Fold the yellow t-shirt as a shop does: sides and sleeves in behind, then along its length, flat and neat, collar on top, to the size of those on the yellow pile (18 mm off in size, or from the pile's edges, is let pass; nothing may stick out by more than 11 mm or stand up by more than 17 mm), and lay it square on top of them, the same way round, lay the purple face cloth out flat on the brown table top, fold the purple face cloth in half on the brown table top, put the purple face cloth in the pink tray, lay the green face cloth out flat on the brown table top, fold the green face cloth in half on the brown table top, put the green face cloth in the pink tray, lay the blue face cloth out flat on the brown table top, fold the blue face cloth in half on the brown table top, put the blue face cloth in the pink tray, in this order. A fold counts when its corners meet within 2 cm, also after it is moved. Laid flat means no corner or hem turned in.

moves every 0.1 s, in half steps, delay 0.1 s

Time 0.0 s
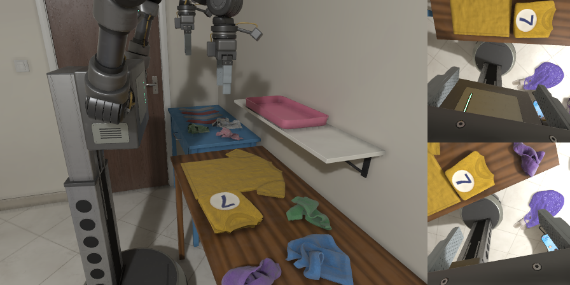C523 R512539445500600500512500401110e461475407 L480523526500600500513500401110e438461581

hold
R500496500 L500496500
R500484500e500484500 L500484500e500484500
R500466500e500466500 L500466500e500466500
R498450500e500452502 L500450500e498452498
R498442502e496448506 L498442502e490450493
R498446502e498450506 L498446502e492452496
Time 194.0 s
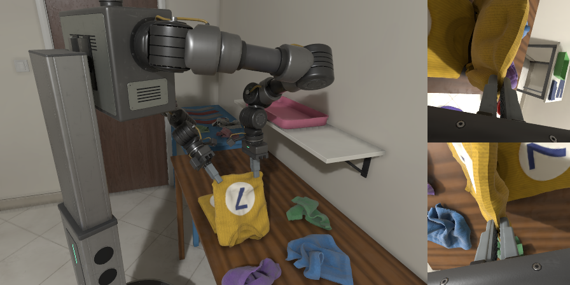C523 R544626476509599491463511592006e572524445 L511626463559566452526429434006e446577558

hold
R497500503 L499502502
R497502507 L497502507
R494506513498498499500 L494506513
R493508518 L493508518
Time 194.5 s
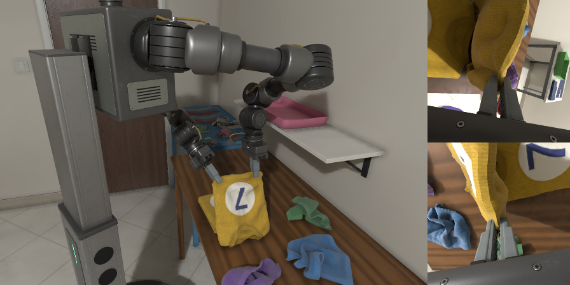C523 R544626477509599491463511592006e572524445 L511626464559566452526429434006e446577559

R491510521496500499500 L492512519500498500500
R491512521 L490512522
R490514522497498497500 L491514524e485498519
R490516525497498497500 L490516525e485498519
R490516525 L491516524e483500517
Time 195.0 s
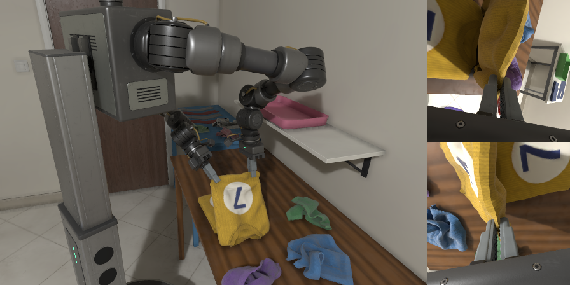C523 R542629482510599489463514592006e570527453 L509629469559566453527429435006e442577562

R490518525497500500500 L490518525e480502518
R491518524497500497500 L491518524e482502516
R491518524497500497500 L490518522e481502513
R490518522496500499500 L491518524e480504512
R490518522494500501500 L490518522e481504513
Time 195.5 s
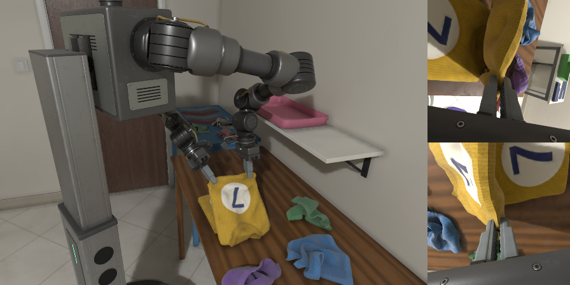C523 R540633488511598486463517592006e565531461 L507633475559566453527429435006e438578566

R490520522494500501500 L491522521e483504512
R492520522494500501500 L491522521e484502510
R492520519494500501500 L491520521e482502509
R492522519494500501500 L491522521e482504509
R492522519494500501500 L492522519e484504507
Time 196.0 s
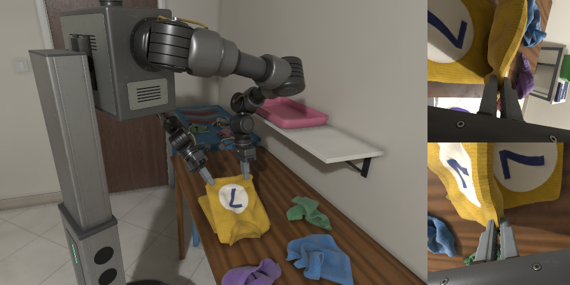C523 R537638493511598482464521591006e560535468 L505638480559566453527429434006e434578569

R491522521494500501500 L492522519e485504506
R492522519496500499500 L492522519e485504506
R492522516496500499500 L492522519e485504506
R493518515496500499500 L493520515e489504504
R496516512494500501500 L496518512e490504502
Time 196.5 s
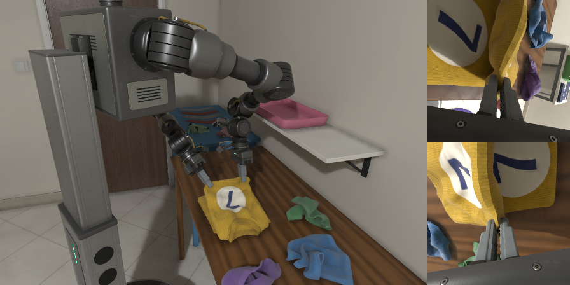C523 R535644498510597477464525590006e555539475 L503644485559566453526429435006e430579571

R495512509 L497514507e493502499
R498508506 L498508506e494502501
R497504503 Le497500500
R500502500 L499502502
hold
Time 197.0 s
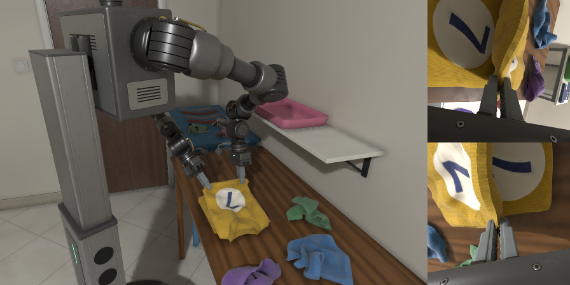C523 R534647500510596475464527589006e551542478 L502647487559566453526429434006e428580571

hold
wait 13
R497502503497500500500 L497502503
R498506506 L498506506498500499500
R494512511494500501500 L496512512
R494516513494500501500 L493514515497498497500
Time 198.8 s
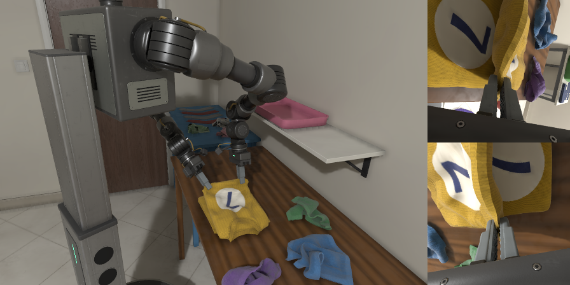C523 R534647501510596474464528589006e550542479 L502648488559565453526429435006e428580571

R492518516493500502500 L492516516497498497500
R493518515492500501500 L492518516497500497500
R492518516493502499500 L493518518496500499500
R492520516494502501500 L492520516496500499500
R492520516494500501500 L492520516496500499500
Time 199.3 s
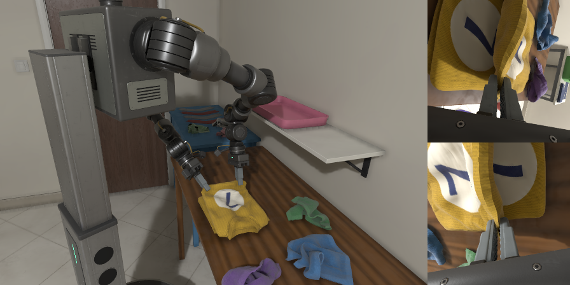C523 R533652504509594468465533588006e543546485 L500652491560563451525427437006e424581572

R492520516494500501500 L492520516496500499500e492502504
R495520516493500499500 L492520516496500499500
R493520515 L492520516497500497500
R493520515494500501500 L491520514497500497500
R494518513496500499500 L494518513
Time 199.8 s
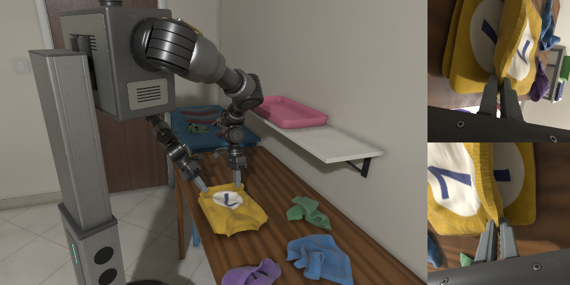C523 R531657508508593464465537586006e533551491 L498657496561561449524425439006e421582573

R494514511496500499500 L495514509497500500500
R497510507 L497512507
hold
hold
R500500500
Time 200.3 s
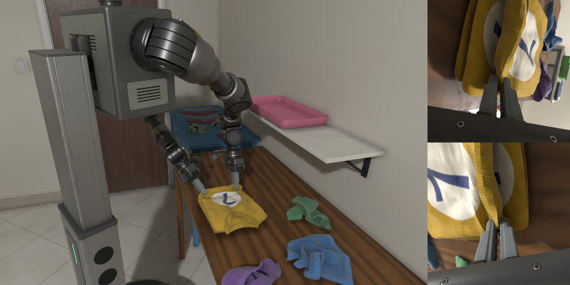C523 R530660511508592461466539585006e525555494 L497660498561560448524423440006e419583572

hold
hold
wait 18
R499498502 L497500503498500499500
R497498503502502501500 L498498506
R495498506 L495498509497498500500
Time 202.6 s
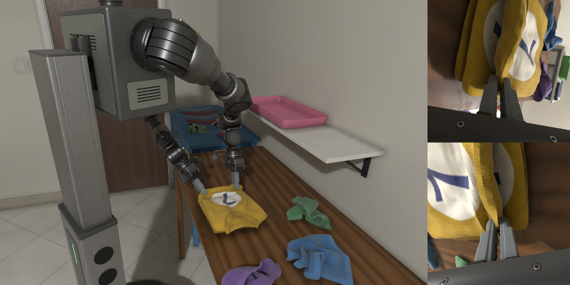C523 R530660511508592461466539585006e525555494 L497660498561559448523423440006e418583573

R495498506503500503500 L495496509496498499500
R494498508503500503500 L492498509496500499500
R497496507504500501500 L494498511
R495498506504500501500 L495498509498500499500
R496498505 L497498507
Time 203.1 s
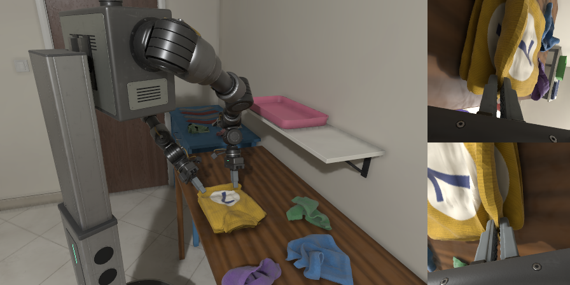C523 R529660513507593464466536587006e526554494 L496660500562558447523422442006e417583574

R497500503502500501500 L497498503497500500500
hold
hold
hold
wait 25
R499498502502500501522 L499500502501500498522
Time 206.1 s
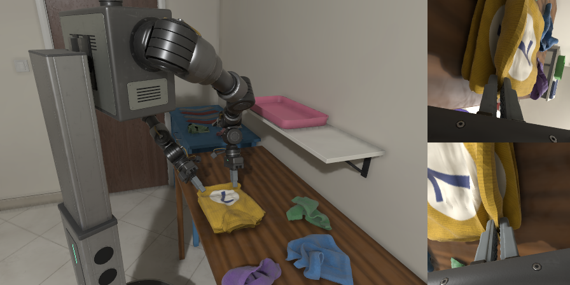C523 R528660513506594465466535587006e527553493 L495659501562557446523421443006e416582575

L499498502503500500500
R499500502502500501500 L499496502503500503500
R497500503504500501500 L500494503503500503500
R499500504
R498500506504500501500 L499498502504500501500
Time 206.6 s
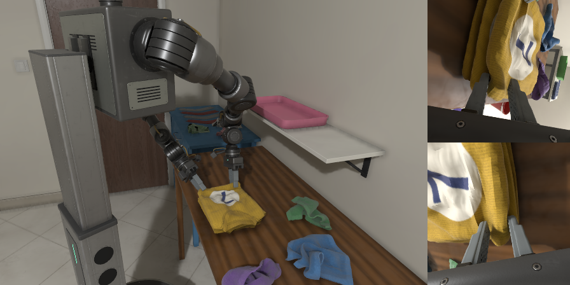C523 R528659514505594467465532588028e528553493 L495659502562559447523423441028e416582575

R494502513507500503500 L495502509512500504500e511490509
R491502521509500505500 L492508519519500508500e516484513
R491502526510500503500 L491510524519500508500
R489502527510500503500 L491510524518500507500
R489502527509500505500 L490506525512500504500
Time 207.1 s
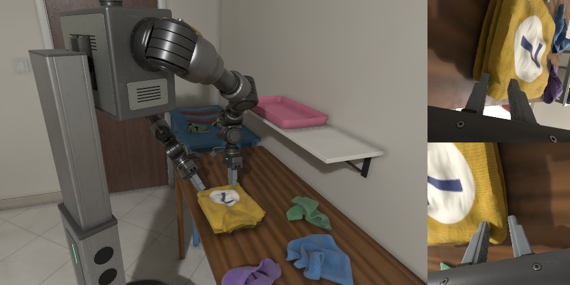C523 R526660518503596474464526590028e530552492 L494660505559567455527431433028e418579577

R489500527507500503500 L489504527507500503500
R487500528507500503500 L489504527506500502500
R487500528509500502500 L489502527507500503500
R490498525509500502500 L489500527507500503500
R492496522509500505500 L490496528507500503500
